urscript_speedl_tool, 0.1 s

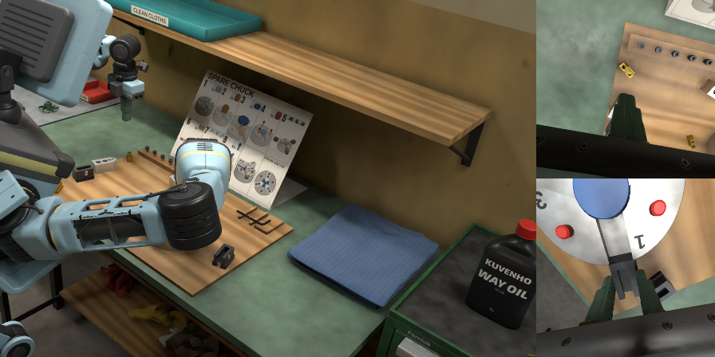R -81 810 1118, 0 100 -1, 80 0 60, 29. L -341 734 1550, 0 100 0, 77 0 -63, 0. Base. Camera 893, 6 50 86, 99 -11 0

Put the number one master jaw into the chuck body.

speedl(in_tool([0.004, -0.001, 0.000, 0.00, 0.00, 0.00]), a=5) # right
rq_move(255) # right
speedl(in_tool([0.000, 0.000, 0.000, 0.00, 0.00, 0.00]), a=5) # left
rq_move(255) # left
set_base([0.000, 0.000, 0.00])
